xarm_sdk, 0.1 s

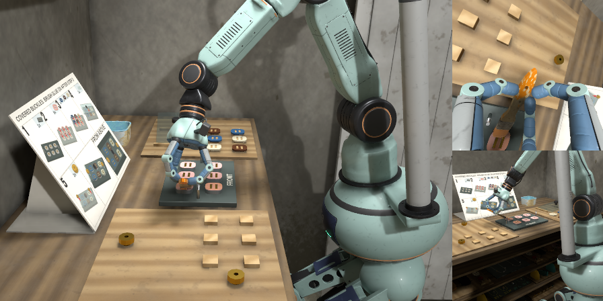R 437 211 90, 15 54 -83, 99 -13 9, 18, tips 0 -24 132, 14 8 129, -7 9 129. Base. Camera 361 1170 539, -3 -93 -36, -100 2 3
arm.set_servo_cartesian([436.8, 211.3, 90.4, 173.8, -33.2, 85.8])
arm.set_gripper_position(105)
arm.move_thumb(0.0, -23.5, 131.7)
arm.move_index(13.8, 7.8, 129.2)
arm.move_middle(-7.0, 8.5, 129.3)
base.move(0.0, 0.0, 0.0)

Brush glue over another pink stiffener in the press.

arm.set_servo_cartesian([459.7, 214.3, 91.4, 173.8, -33.3, 85.8])
arm.set_gripper_position(14)
arm.move_thumb(0.0, -8.4, 122.8)
arm.move_index(11.5, -2.3, 123.6)
arm.move_middle(-6.2, -6.4, 122.6)
base.move(-0.4, 0.0, 0.0)
